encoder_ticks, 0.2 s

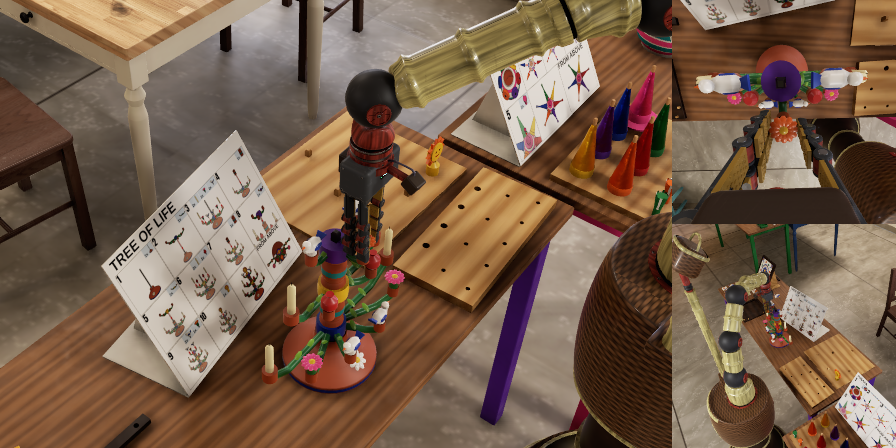R joints -52 15 23 79 0 64 44, 408 492 339, -1 -1 -100, 15 -99 1, 33. Torso joints 267. Base. Camera -284 1311 1387, 49 -53 -69, -71 -71 4
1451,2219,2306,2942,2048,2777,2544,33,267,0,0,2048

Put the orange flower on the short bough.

1452,2226,2303,2936,2049,2786,2543,47,267,0,0,2048
